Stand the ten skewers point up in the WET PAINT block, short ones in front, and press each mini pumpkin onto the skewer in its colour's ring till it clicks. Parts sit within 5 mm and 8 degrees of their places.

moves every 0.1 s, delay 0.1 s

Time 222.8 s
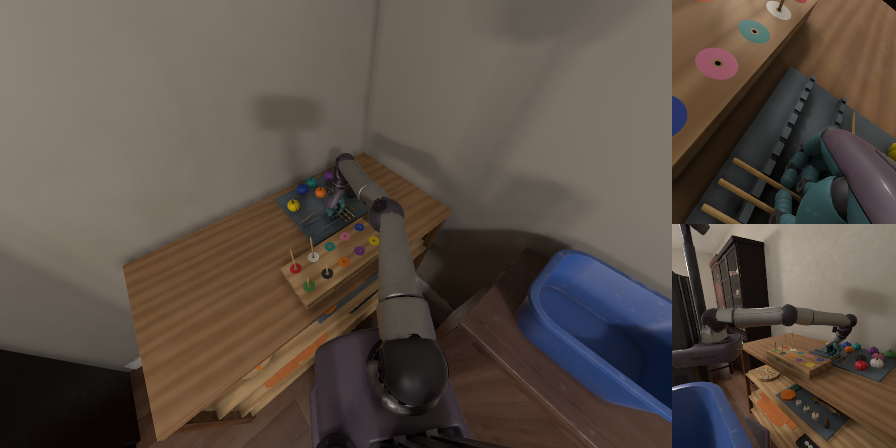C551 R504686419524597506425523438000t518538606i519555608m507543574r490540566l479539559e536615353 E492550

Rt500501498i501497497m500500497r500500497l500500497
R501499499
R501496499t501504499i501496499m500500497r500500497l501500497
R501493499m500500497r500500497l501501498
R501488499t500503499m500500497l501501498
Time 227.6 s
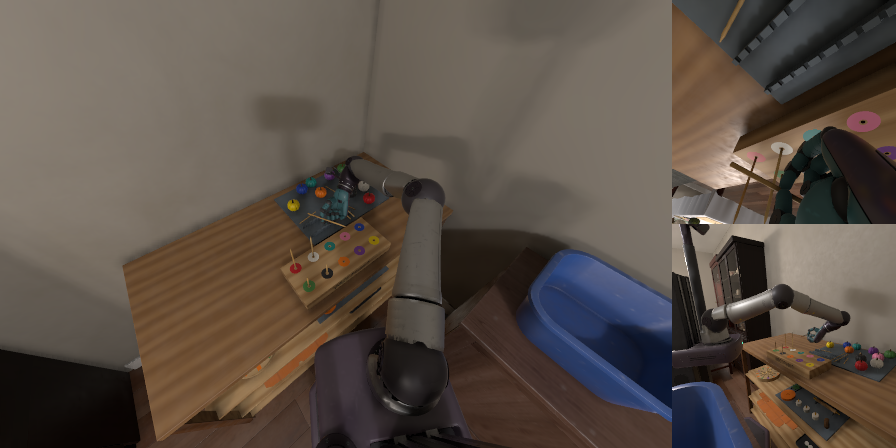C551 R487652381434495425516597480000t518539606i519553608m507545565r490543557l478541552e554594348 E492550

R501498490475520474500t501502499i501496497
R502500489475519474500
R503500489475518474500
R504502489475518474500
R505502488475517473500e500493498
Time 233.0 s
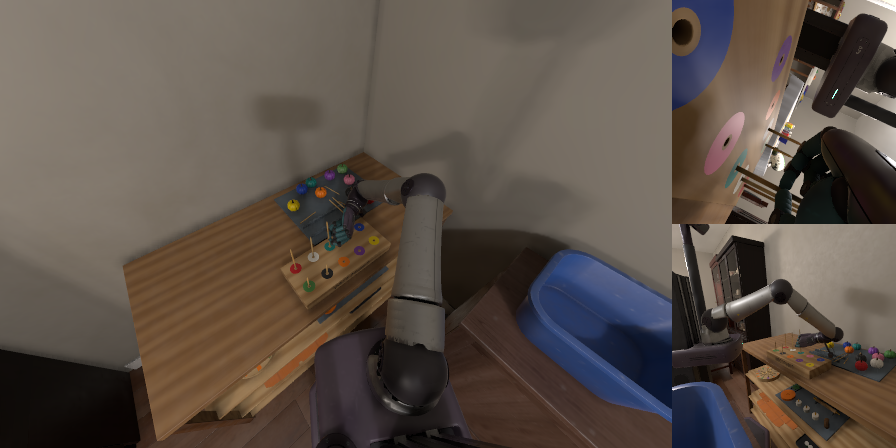C551 R494666370412535467537504407000t518538606i519553607m507545565r490543557l478541552e552590348 E492550

R501513500503500492500
R500511499503500493500
R500510499503500494500
R500506499502500496500
hold
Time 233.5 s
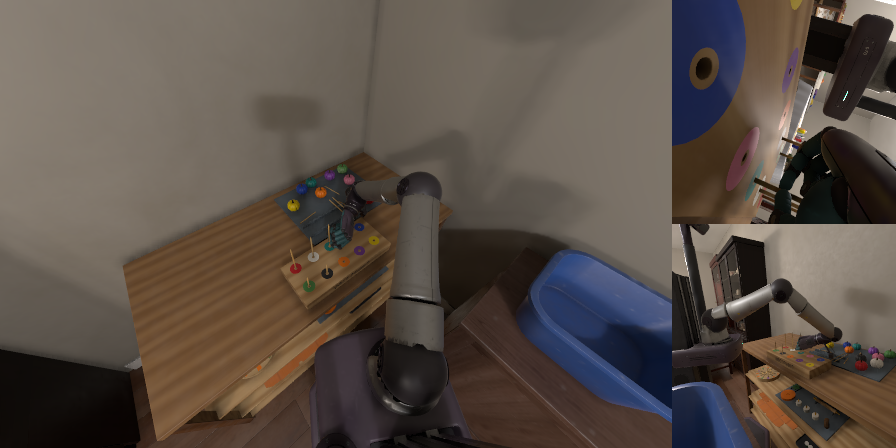C551 R494672370416545468537504407000t518538606i519553607m507545565r490543557l478541552e549589348 E492550

R500501499
hold
hold
hold
Rt500502499i501497498
Rt500501500i500499500
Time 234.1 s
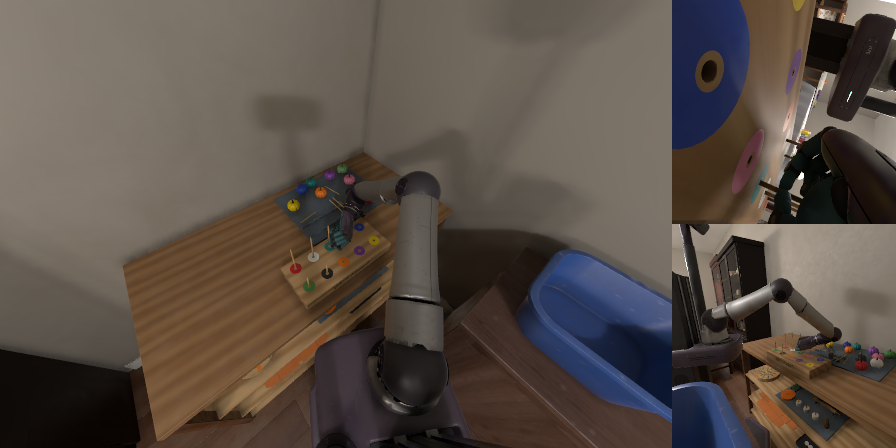C551 R494673370417546469537504407000t519538606i519553607m507545565r490543557l478541552e549589348 E492550

Rt500499500i500501500
Rt500497500i499503500
Rt500494501i499506500
Rt500494501i499509500m500499504r500500502l500499503
Rt499496500m500497504r501497504
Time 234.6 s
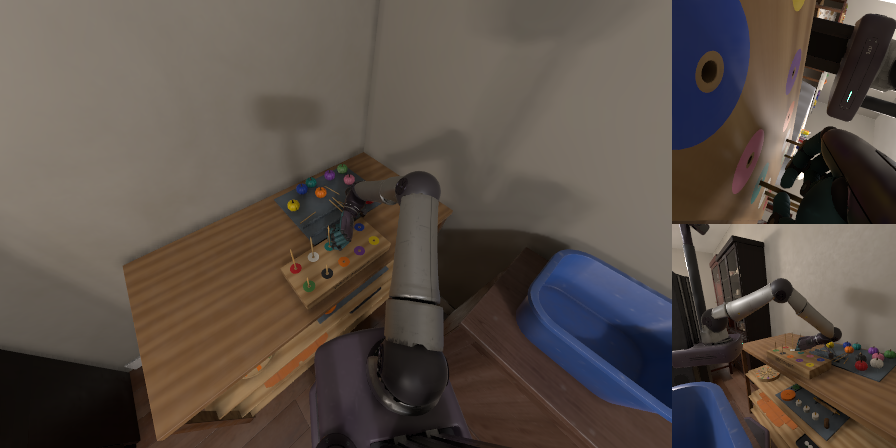C551 R494673370417546469537504407004t518533607i518559607m507544565r490543558l478541553e549589348 E492550

Rm500500506r501497504
Rm500500506r500500502l500500502
Rr500500502
Rr500500502l500500502
Rr500500502
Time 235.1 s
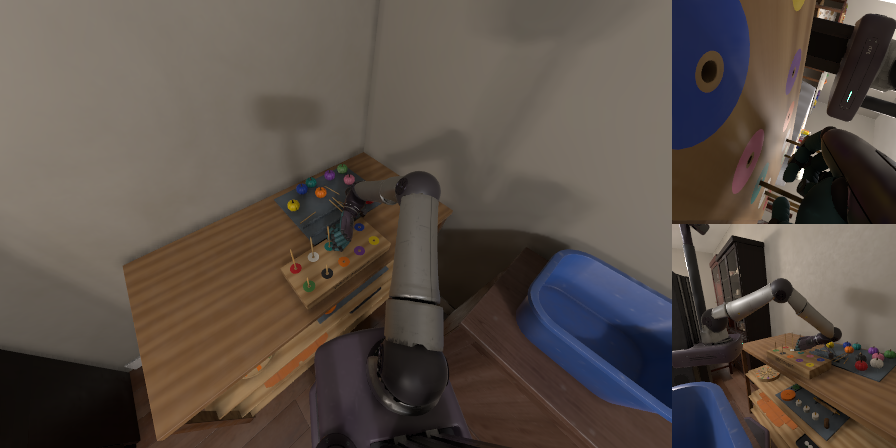C551 R494673370417546469537504407007t518531606i518563607m507543573r490540563l478540557e549589348 E492550

Rr500500502l501500502
Rm499501501r500500502
Rr500500502
R502497501501499501500r500500502l500499501
R505493504504498504500
R506488508509496509500
R505483512513493513500l500500501
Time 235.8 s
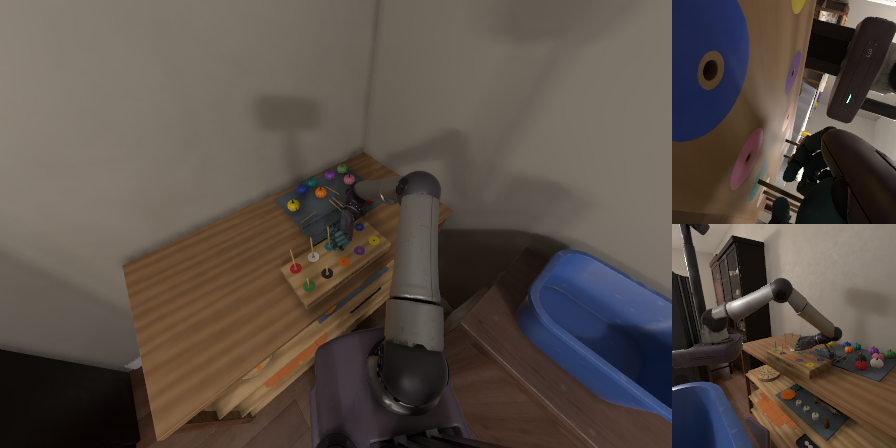C551 R495671371416544469538508408007t518531606i518563607m506544574r490540566l478539559e550588348 E492550

R501480514517491517500
R497478515520489520500
R494477515523487522500t500501500i500499500
R492477515524486523500t500504499i500497499m500500498r500500498l501500498
R490478514524486523500t500501500i500499500m501500500r499500500l501500500e508495496
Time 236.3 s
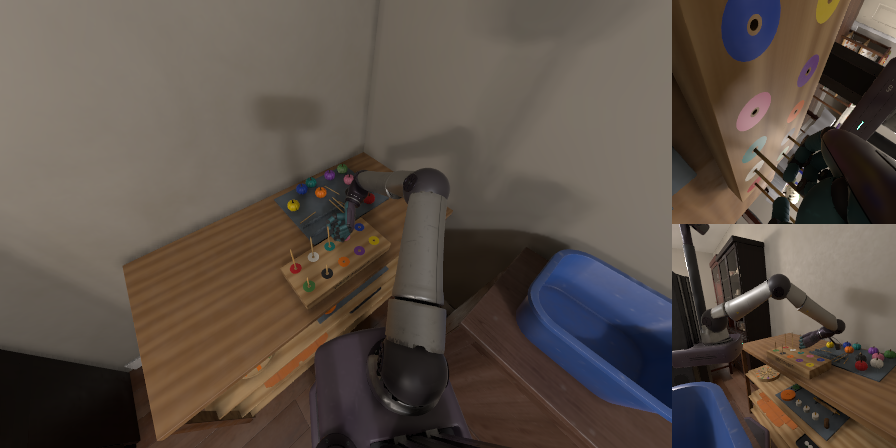C551 R493662377411530465545543422006t518532606i518562607m506544574r490540566l479539559e553584346 E492550

R490479513524485522500t500503499i500498499m500500499r500500499l500500499e508497497
R490480512524485521500t500501501i500498501m500500501r500500501l500500501
R489480512524484521500t500501500i500498500r500500499
R489481511524484521500t500502499i500497499m500500497r500500497l500500498
R489482511525483520500t500499500i500499500m500500501r500500501l501500500
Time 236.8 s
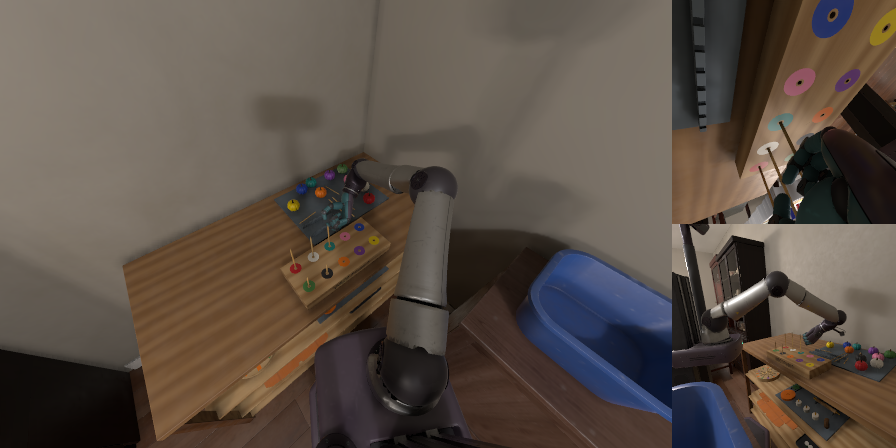C551 R489654382413516454540577451002t518535606i518559607m506544573r490540565l479539559e555583344 E492550

R489483511525483520500t500502499i500497499m500500499r500500499l500500499
R490485511525482519500t500499500i500500501m500500502r500500502l500500501
R490486510524482519500t500503499i500497499m500500499r500500499l500500499
R490487510525482518500t500499501i500501501m500500502r500500501l500500501
R490489509525481517500r500500501
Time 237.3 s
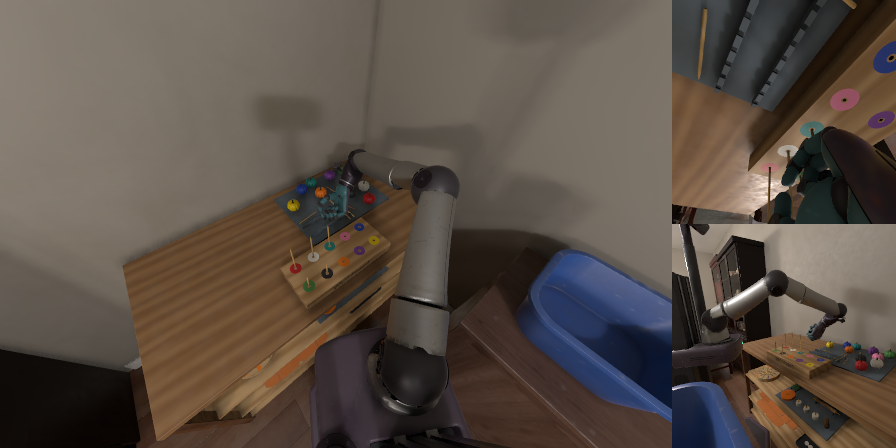C551 R485648386423512438524596489000t518536605i518558607m506543573r490540565l479539558e556582344 E492550

R491490510525481517500e503504501
R491491510525480516500e502506502
R492493510525480516500
R492495510525480515500
R492497510526480515500
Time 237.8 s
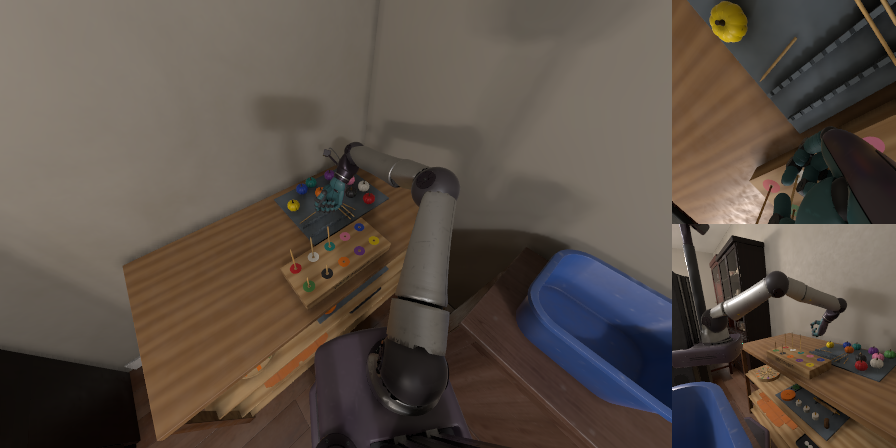C551 R482645390439520424499597526001t518535606i518559608m506543574r490540566l478539560e556584344 E492550

R492499510526480514500
R493500511526479513500
R493502512526479512500
R494504513526479511500
R494507513527479511500
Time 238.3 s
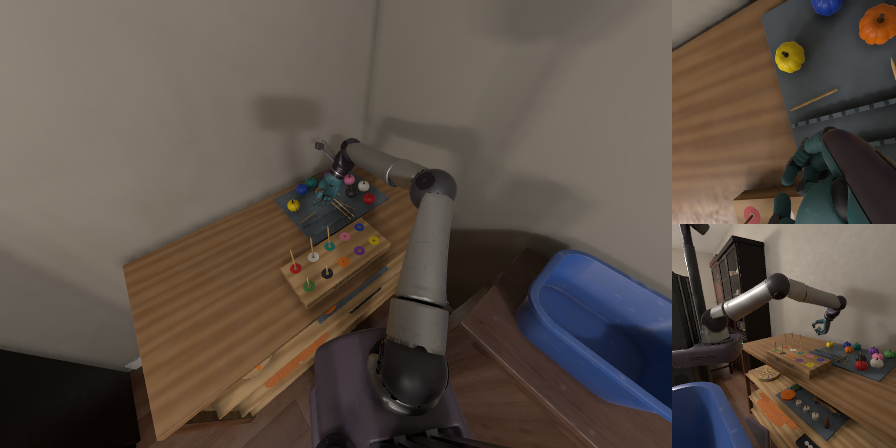C551 R480646394457539419471579553001t518535606i518559608m506543574r490540566l478539560e556586345 E492550

R495509514527478510500
R495511514527478509500
R495512515527478509500e499513505
R495515516527478508500e500515505
R496517517527478507500e500517505
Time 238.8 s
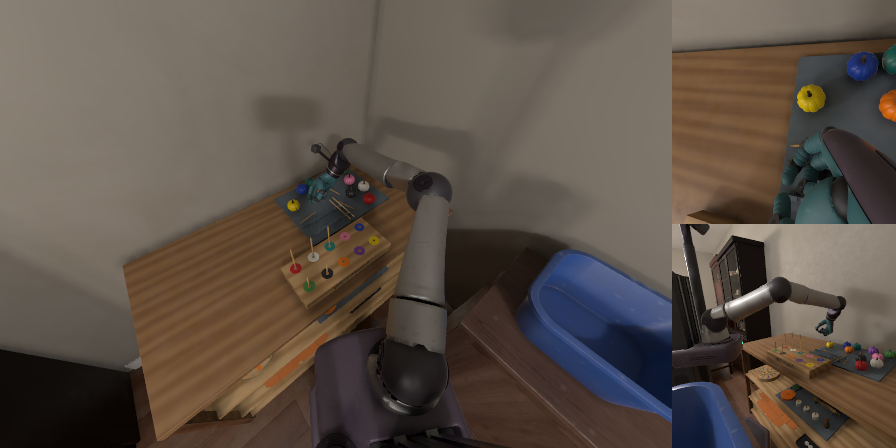C551 R478652401474563427444551565001t518535606i518559608m506543574r490540566l478539560e555590347 E492550

R496520518528478506500
R496522519528478505500
R496525520528478505500
R497528521528478504500
R497531522528478503500
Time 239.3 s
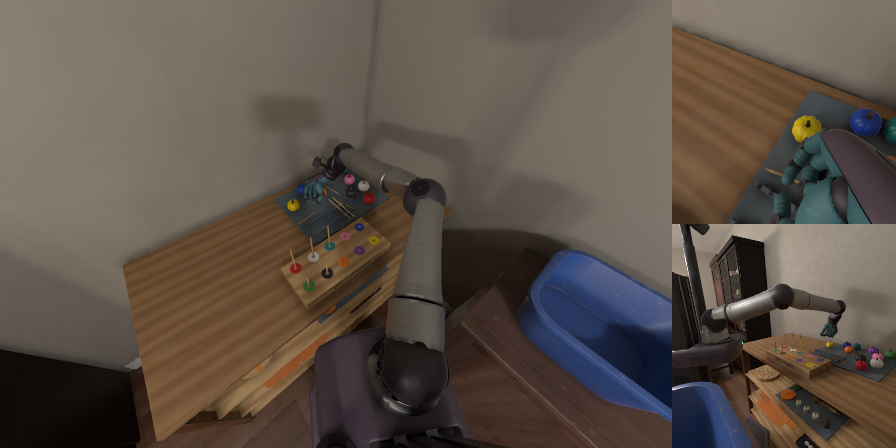C551 R477662410487585449421523558001t518535606i518559608m506543574r490540566l478539560e555596349 E492550

R498534523528478502500
R498536522527479501500
R499537521525481501500
R499533518522484501500
R499527514517487500500
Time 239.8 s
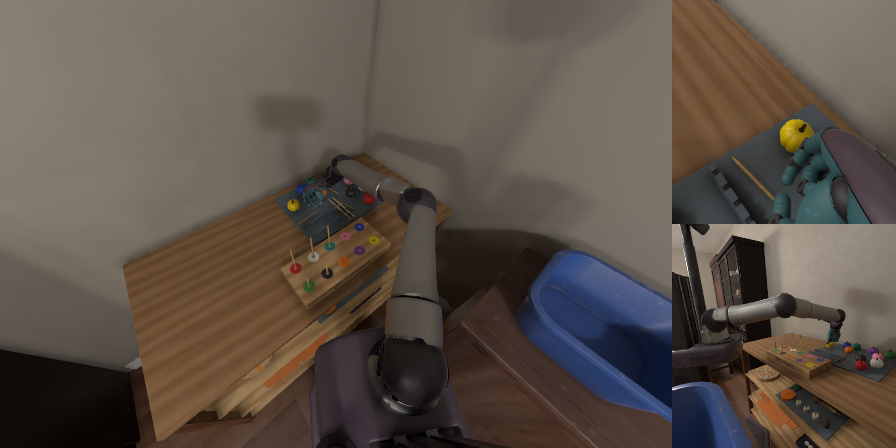C551 R477677420496598480408504538001t518535606i518559608m506543574r490540566l478539560e553605351 E492550

R499518509512491500500
R500510504
hold
hold
hold
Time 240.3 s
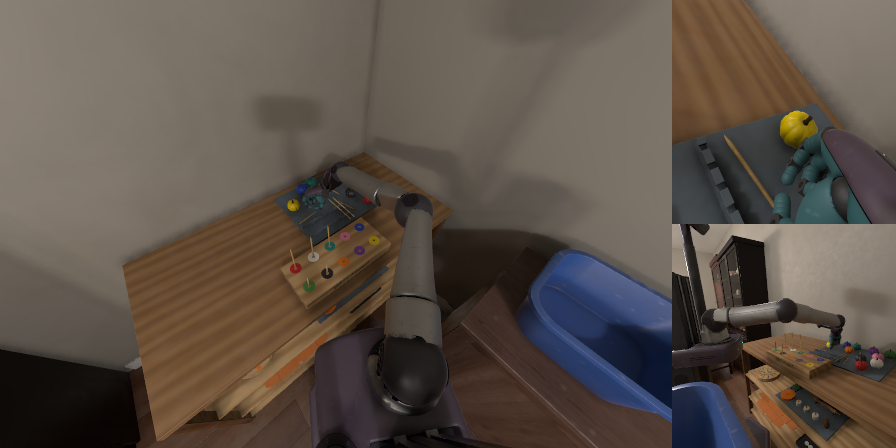C551 R476682423497599490405500531001t518535606i518559608m506543574r490540566l478539560e553609351 E492550

R500506498
R500512497
R500516497
R500516497
R500514498
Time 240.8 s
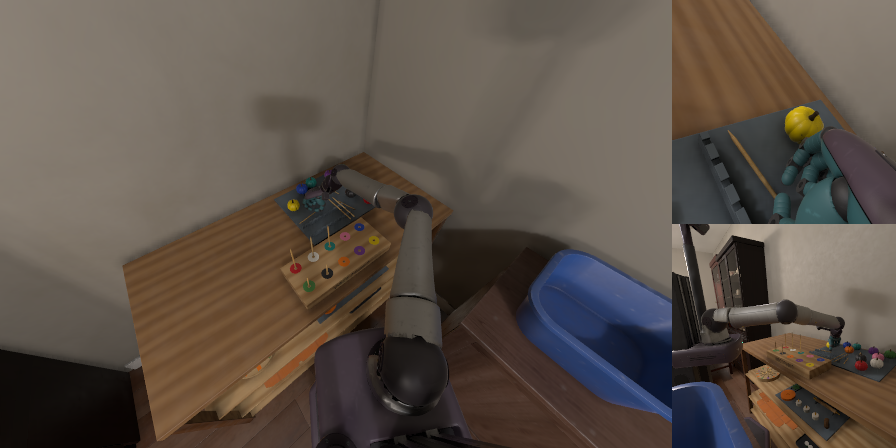C551 R476686422497599490405500531001t518535606i518559608m506543574r490540566l478539560e553611352 E492550

R500511498
R500507498
R500504499500501500500
R500502499500504500500e502503500
R500502499500507500500
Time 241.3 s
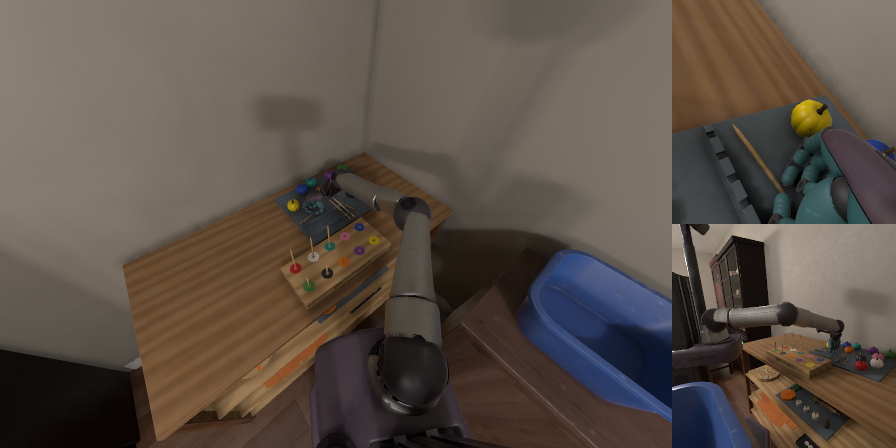C551 R476689422497599490405500532001t518534606i519559608m506543574r490540566l478539560e553612352 E492550

R500501500500511500500
R499501501500513500500
R499501501500515500500i499501501
R499501501500515500500t500501501
R499501501500514500500i499502501
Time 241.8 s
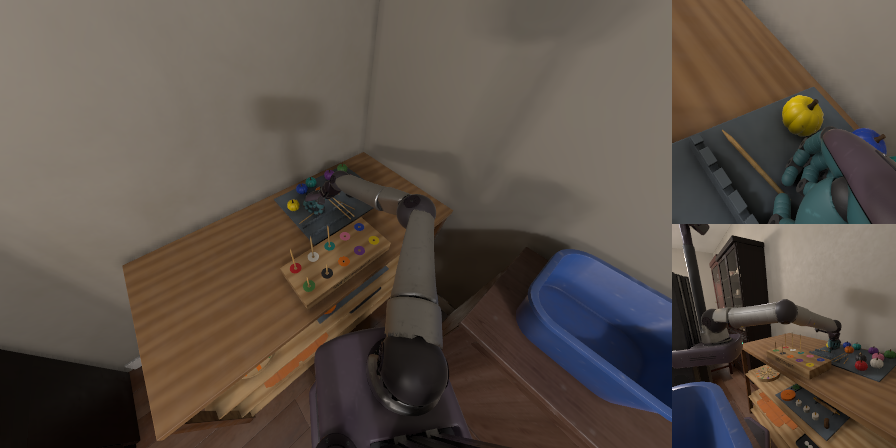C551 R475689423495599491412500547001t518534606i518558607m506543574r490540566l478539560e555608351 E492550

R499501500500511500500
R499501500501507500500i499502501
Rt500501501
R500502499500502500500
Rt500505500i500496500
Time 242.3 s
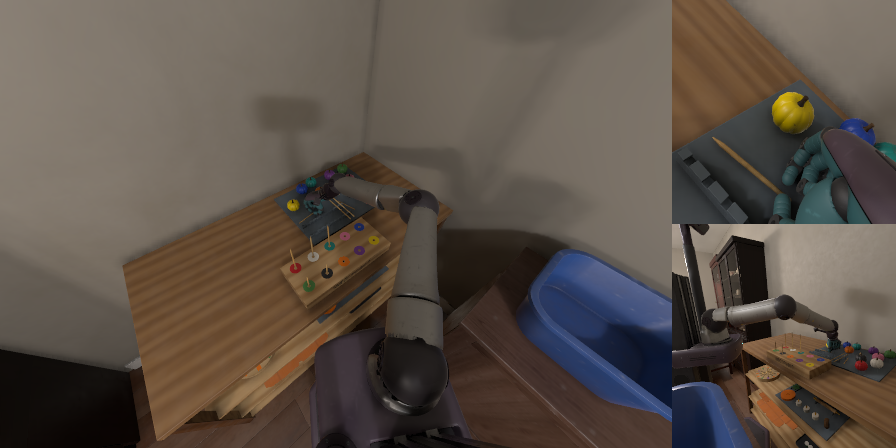C551 R475688423494599492417499556002t517534607i518559608m506543575r490540566l478539560e555605351 E492550

R500502499i501495500
hold
Ri501495500
Ri500495500
Rt500502500i499500500
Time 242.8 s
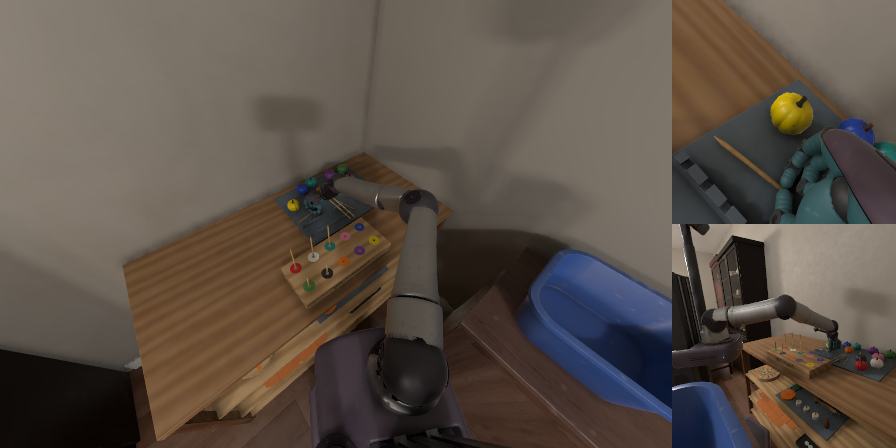C551 R475688423493599492417499556000t517539606i519555608m506543575r490540566l478539560e555605351 E492550

Rt500500499i500499499m500500499
Rt501502498i501497498m500500497r500500497l501500497
R501501499
R501498499m500500497r500500497
R501495498m500500497r500500497l501500498
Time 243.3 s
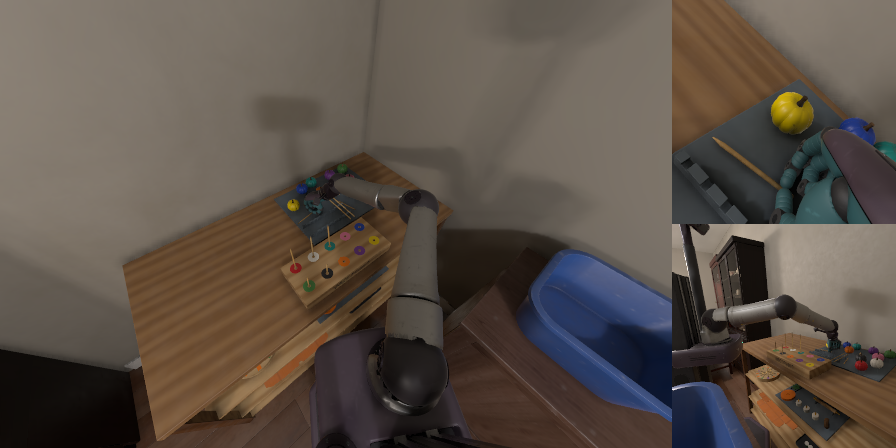C551 R475689423494599491417500556000t518539605i519554607m506543571r490540563l479539557e555605351 E492550

R501490498i500497499m500500497r500500497l500500498
R501484499t500503499m500500497r500500497l500500498
R501481499m500500497r500501497l500501498
R500481500
R500486499m500500497l500501498
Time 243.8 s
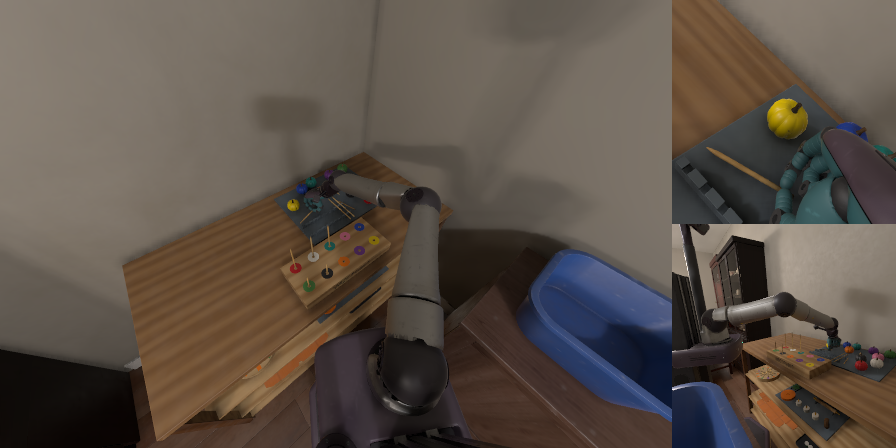C551 R475683423494599491417500556000t518539606i519554608m506544567r490541559l479540554e555601350 E492550

R500492499
Ri500496498m500501498r499501499l500501499
hold
hold
R496491495500497499500
R491483491499493498500
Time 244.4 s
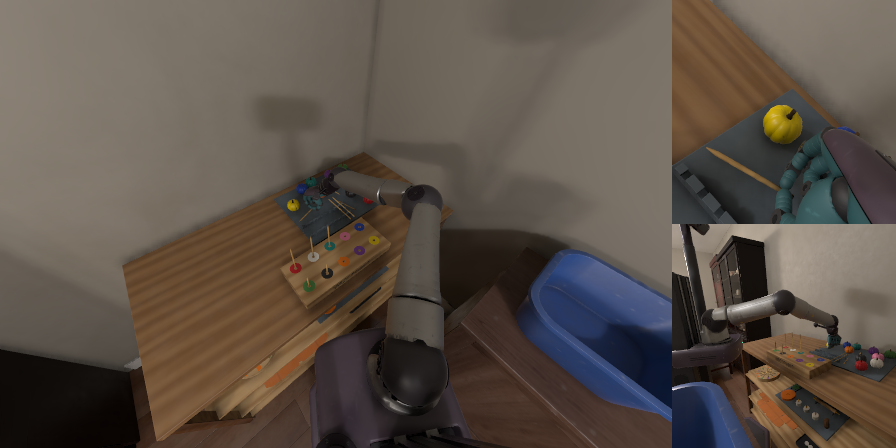C551 R475682423494599491417500556000t518539606i519554608m506544564r490542558l478541552e555600350 E492550

R482476484498488498500
R477476478496483497500
R472481474496480498500
R470487471496478498500e481508505
R469494470496477499500
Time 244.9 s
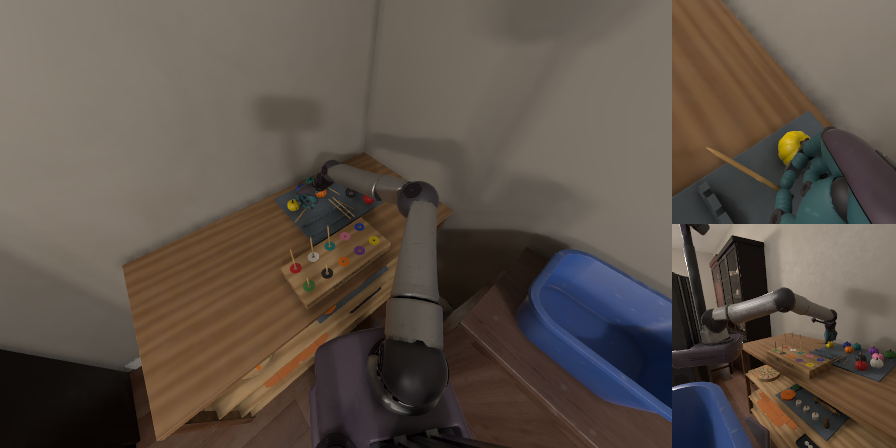C551 R467674416499599487408504539000t518539606i519554608m506544564r490542558l478541552e550598350 E492550

R469499470496477500500
R469505470496477502500
R469510470497477503500
R472516472498479503500
R475519475498482504500
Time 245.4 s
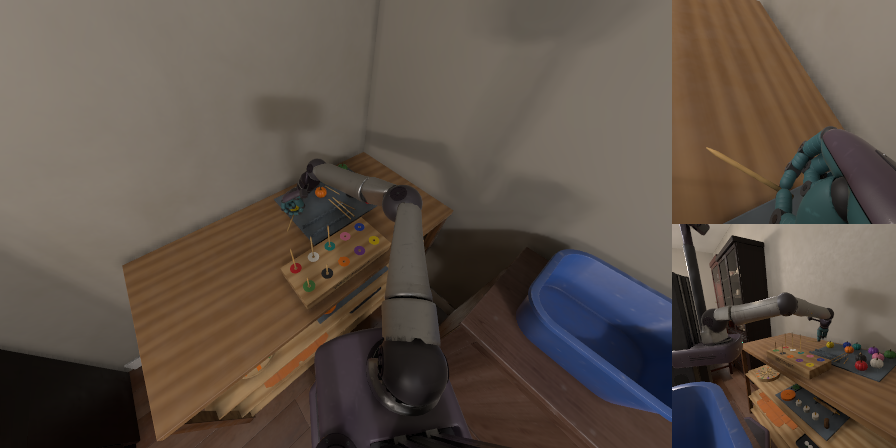C551 R455675404503598483400504508000t518539606i519554608m506544564r490542558l478541552e541605353 E492550

R480520480498485504500
R485520484498488503500
R489519488499491502500
R492518491500494502500
R495512494
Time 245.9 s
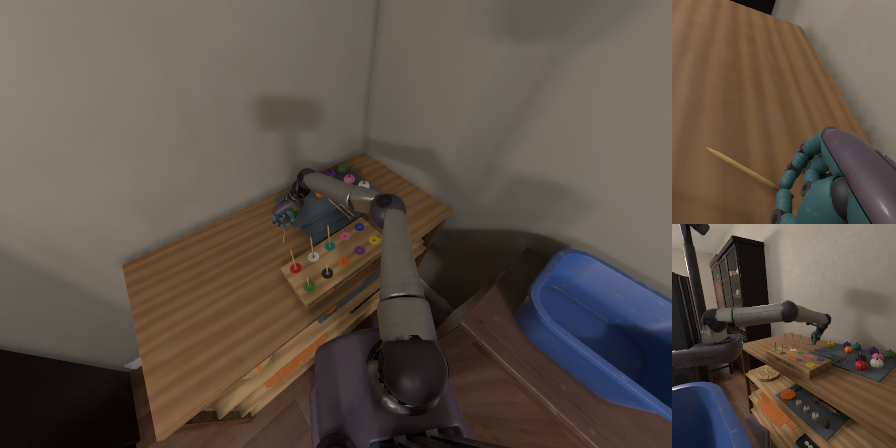C551 R448683397503598481401501489000t518539606i519554608m506544564r490542558l478541552e535612353 E492550

R499507497
hold
R501500499
hold
hold
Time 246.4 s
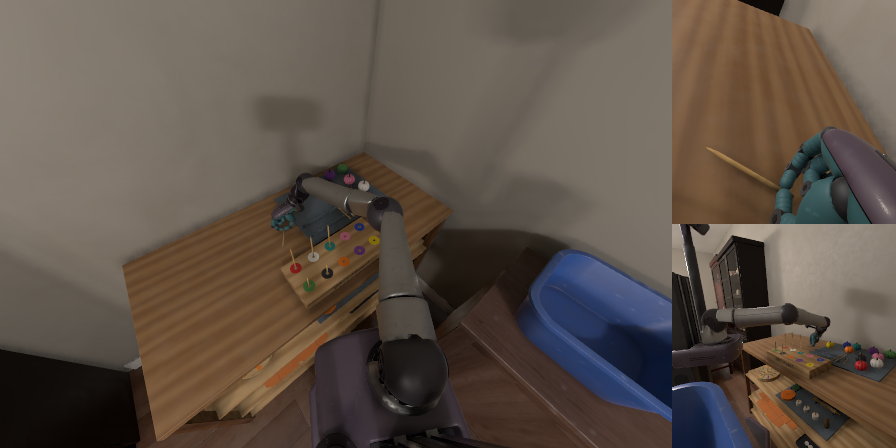C551 R447686396502598482401499488000t518539606i519554608m506544564r490542558l478541552e535614354 E492550

R501505499499499500500
R501510500498498500500
R501514500
R501513499
R501508499
hold
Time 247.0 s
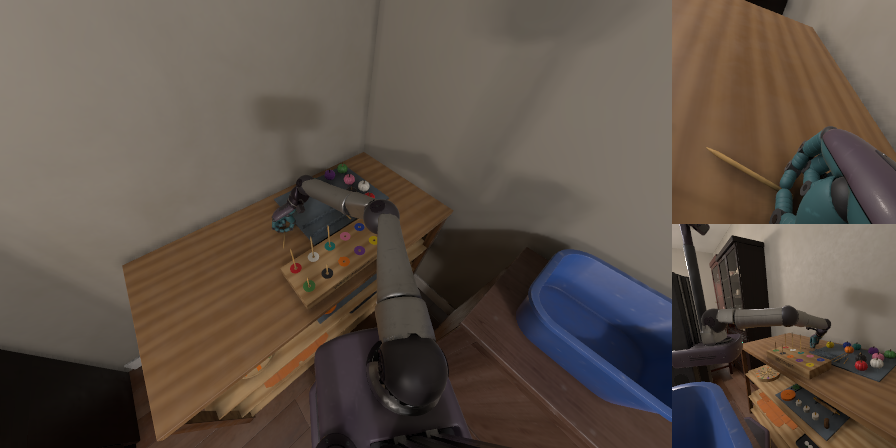C551 R447690396502598480401499486000t518539606i519554608m506544564r490542558l478541552e533617353 E492550

hold
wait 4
R502499499
hold
hold
hold
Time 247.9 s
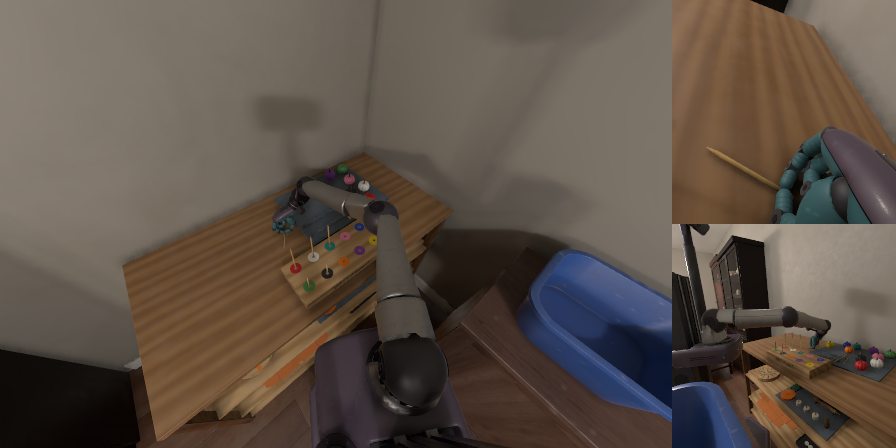C551 R447691396502598480401499486000t518539606i519554608m506544564r490542558l478541552e533617354 E492550

hold
Rt500501499i501498499
Rt500501500i500499500
Rt500498500i500502500
Rt500496500i499504500
hold
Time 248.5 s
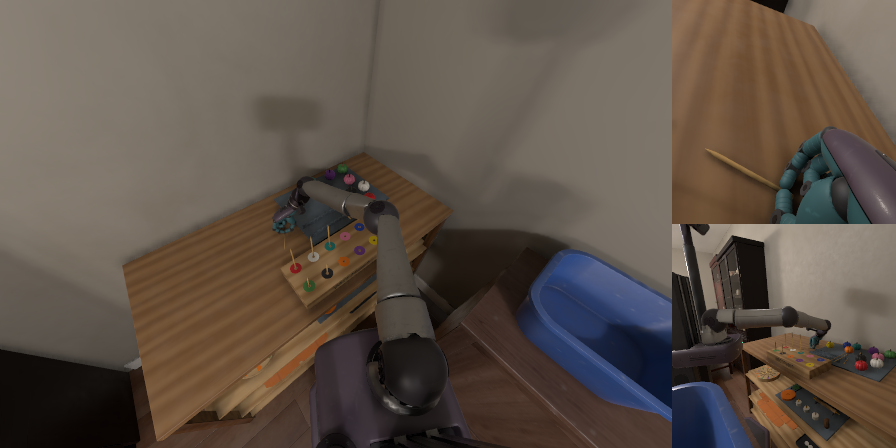C551 R447691396502598480401499486000t518537606i519555608m506544564r490542558l478541552e533617354 E492550

Rt500498500i499504500m500500502r500500502l500500502
Ri500502500m500499505l501498503
Rm500499505
Rm500499503r500500502l500499502
Rm500500502
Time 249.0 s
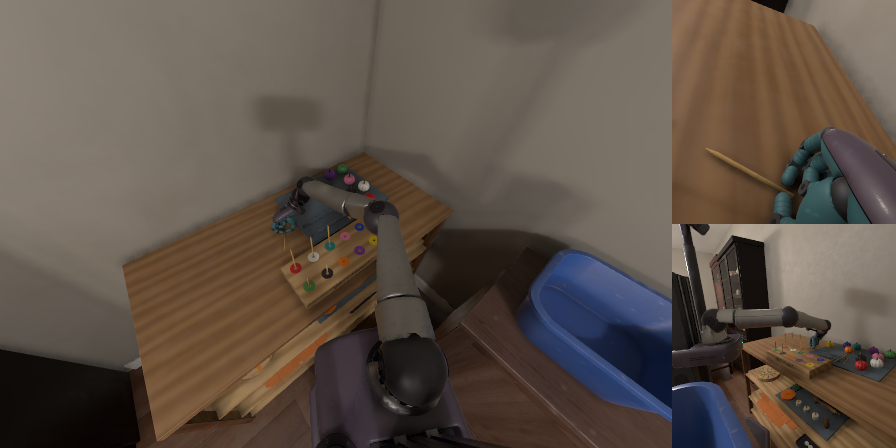C551 R447691396502598480401499486001t517535606i518559608m506543569r490541561l478540556e533617354 E492550

Rr500500502l500500501
Rr500499501
Rr500499501
hold
R501497500
R499488501500502500500
R497476503500505500500m500500501r500500501l500500501
R492461508500513499500m500500502r500500502l501500502e505479499
R487449513500520499500m500500502e504469498
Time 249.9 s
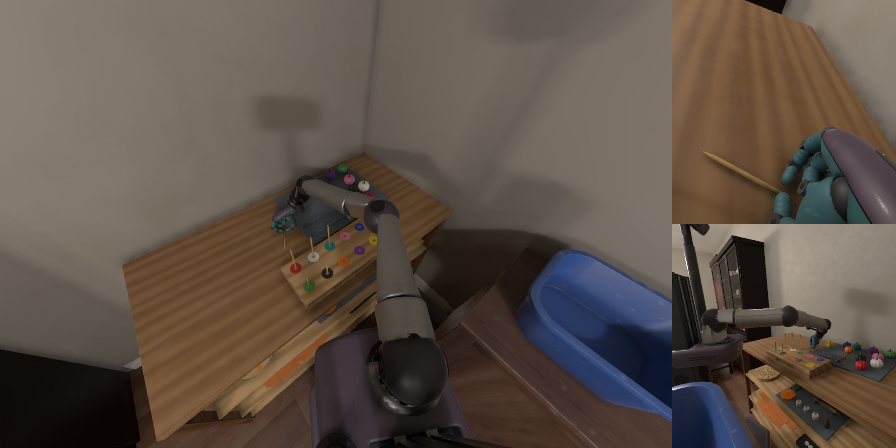C551 R446687397502598480401500489001t517535606i518559608m506543571r490540563l478539557e534614353 E492550

R483438518500527499500m500500502r500500502l501500502e501460497
R481431520500531499500m500500502r500500502e497451494
R480429521500534499500e493447491
R481430520500535499500l500500501e490446488
R483433519501536498500e486446485
